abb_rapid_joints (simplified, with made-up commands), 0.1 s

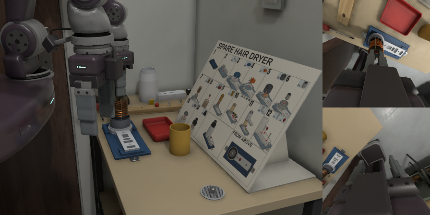R joints 1 -9 21 124 0 44 14, 316 -192 203, 1 0 -100, -25 -97 0, 71. L joints -1 4 16 132 0 27 33, 315 184 136, 0 0 -100, 52 -85 0, 14. Torso joints 648. Base. Camera 411 -738 429, 3 93 -35, 100 -3 0
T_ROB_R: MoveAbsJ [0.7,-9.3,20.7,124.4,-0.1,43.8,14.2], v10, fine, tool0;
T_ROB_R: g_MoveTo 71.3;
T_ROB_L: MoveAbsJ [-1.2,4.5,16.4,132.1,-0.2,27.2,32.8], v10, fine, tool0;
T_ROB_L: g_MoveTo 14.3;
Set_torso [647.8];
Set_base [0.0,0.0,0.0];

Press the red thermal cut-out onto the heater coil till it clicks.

T_ROB_L: MoveAbsJ [-1.2,4.6,16.6,132.1,-0.1,26.9,32.8], v10, fine, tool0;
T_ROB_L: g_MoveTo 0.0;
Set_base [0.0,-0.1,0.0];
